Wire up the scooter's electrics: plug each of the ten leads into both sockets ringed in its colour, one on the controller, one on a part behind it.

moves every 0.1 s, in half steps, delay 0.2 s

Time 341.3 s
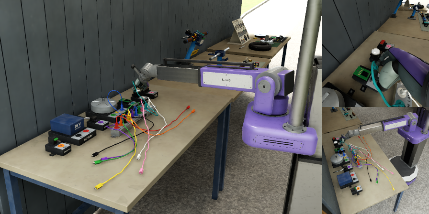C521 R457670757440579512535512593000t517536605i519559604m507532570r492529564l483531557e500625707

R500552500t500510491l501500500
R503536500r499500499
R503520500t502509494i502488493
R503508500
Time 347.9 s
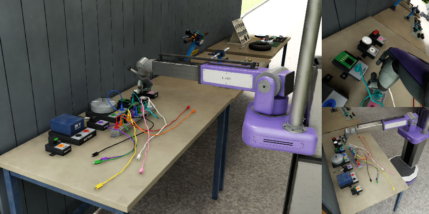C521 R468673752474596493537516592011t518526604i517569606m506536587r491532578l482532570e493619713

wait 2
R503492500
R503484500
R503472500
R501464498
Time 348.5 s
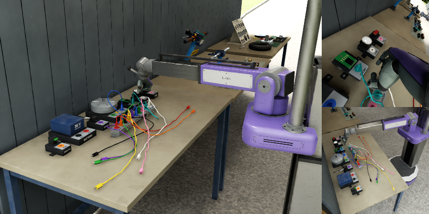C521 R468673752474596493537516592011t518526604i517569606m506536587r491532578l482532570e493619713

R501460498
R500462500
R502468501
R503476500
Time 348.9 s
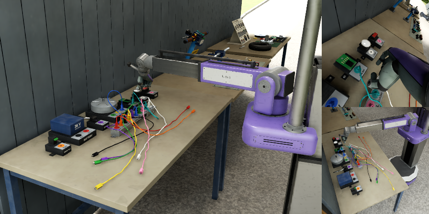C521 R468667752474596493537516592011t518526604i517569606m506536587r491532578l482532570e493613712

R503482500
R501486498
hold
hold
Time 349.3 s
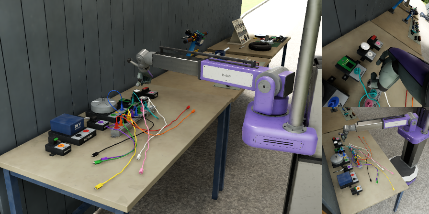C521 R468662753474596493537516592011t518526604i517569606m506536587r491532578l482532570e493609713

hold
B501496500
B506486500
B512471500
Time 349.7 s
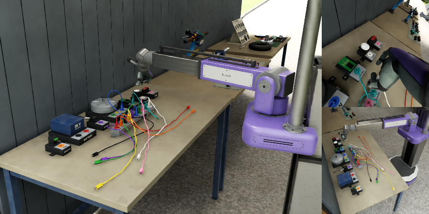C521 R468661753474596493537516592011t518526604i517569606m506536587r491532578l482532570e493608713

B517459500
B519451501
B521448501
B519453500
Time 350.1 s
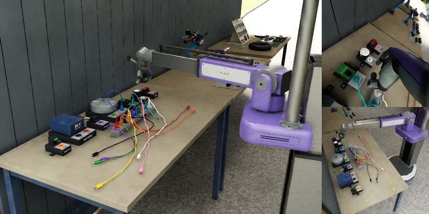C521 R467661764474596494537516592011t518526604i517569606m506536587r491532578l482532570e493608724

B515462500
B510475500
B504490500
hold
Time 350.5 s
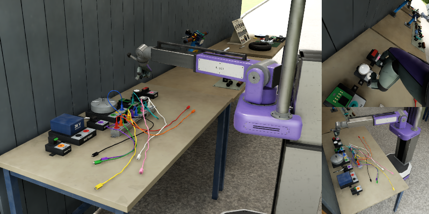C521 R465661786474596493537517592011t518526604i517569606m506536587r491532578l482532570e491608745

hold
hold
hold
hold
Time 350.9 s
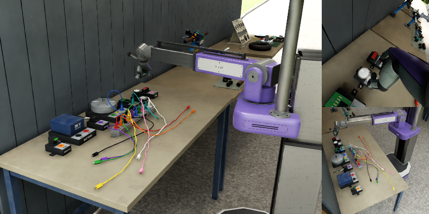C521 R465661788474596493537516592011t518526604i517569606m506536587r491532578l482532570e491608748

hold
R500496497
R498494493503498500500
R494490488506494499500
R492488484507492500500
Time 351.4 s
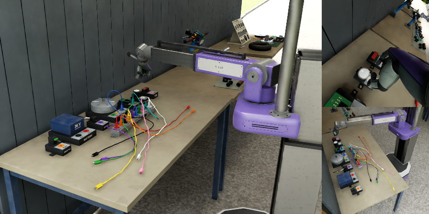C521 R465661788474596493537516592011t518526604i517569606m506536587r491532578l482532570e490608748

R487484477510490500500
R482480471513488500500
R477476465517484501500
R478476460519482502500
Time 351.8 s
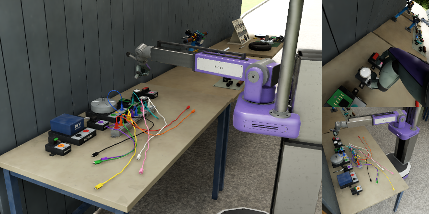C521 R463659785474597497532512594011t518526604i517569606m506536587r491532578l482532570e490608743

R474474455522480501500
R472472448524476501500
R469470441527470501500
R469468436530466500500
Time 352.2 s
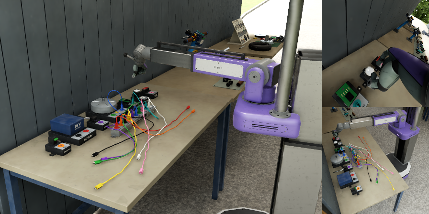C521 R457654777473596507519499598011t518526604i517569606m506536587r491532578l482532570e490607731

R465468428534458501500
R466468423539452502500
R466466416543446500500
R467466412544442499500
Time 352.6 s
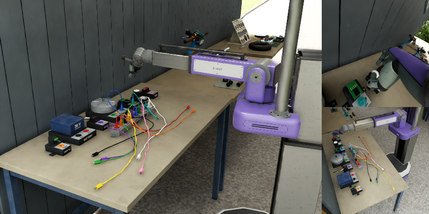C521 R450648764470593520495477597011t518526604i517569606m506536587r491532578l482532570e492608715

R467470409542442497500
R466472406545440497500
R469472406545444497500
R472472405544446499500
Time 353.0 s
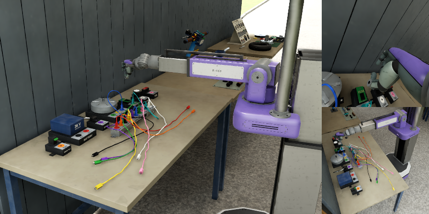C521 R443641746460585534459450576011t518526604i517569606m506536587r491532578l482532570e500612699

R475476405543448500500
R476480403543450500500
R480484401543450500500
R483486401543450500500
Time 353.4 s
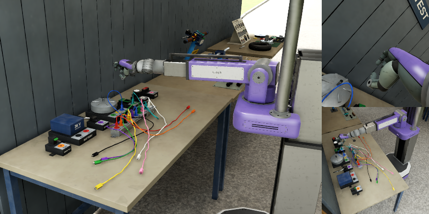C521 R436635727446573542435432535011t518526604i517569606m506536587r491532578l482532570e506615689

R487490402543450500500
R490496401540450500500
R495502398540450500500
R501504397540450500500
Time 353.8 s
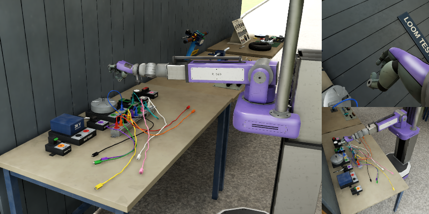C521 R432631705431560541431429488011t518526604i517569606m506536587r491532578l482532570e510617682

R505506395540448500500
R508512395539448502500
R512518393537446501500
R517520392536446502500
